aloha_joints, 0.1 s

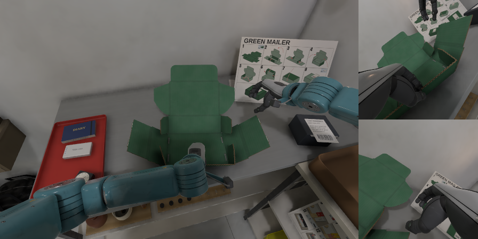R joints 74 60 -82 98 44 -36 59, 597 -277 990, 24 22 -94, 97 3 25, 51, tips 15 14 125, 21 80 126, 4 80 125. L joints 42 7 -78 102 -3 -87 81, 411 -69 872, 10 -14 -99, -99 2 -11, 0, tips 15 -37 124, 21 -49 123, 5 -50 125. Torso joints 356. Base. Head 0 48. Camera 130 0 1411, 67 0 -74, 0 -100 0
[0.739, 0.119, -1.360, 1.778, -0.051, -1.517, 1.419, 0.00, 0.015, -0.037, 0.124, 0.021, -0.049, 0.123, 0.005, -0.050, 0.125, 1.290, 1.040, -1.435, 1.706, 0.763, -0.621, 1.036, 0.53, 0.015, 0.014, 0.125, 0.021, 0.080, 0.126, 0.004, 0.080, 0.125, 0.356, 0.000, 0.000, 0.000, 0.002, 0.836]

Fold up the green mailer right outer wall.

[0.737, 0.119, -1.359, 1.765, -0.039, -1.513, 1.417, 0.00, 0.018, -0.069, 0.108, 0.019, -0.033, 0.115, 0.005, -0.038, 0.118, 1.224, 0.970, -1.314, 1.652, 0.861, -0.713, 0.697, 0.54, 0.015, 0.015, 0.125, 0.021, 0.080, 0.126, 0.004, 0.079, 0.125, 0.355, 0.000, 0.000, 0.000, 0.003, 0.836]
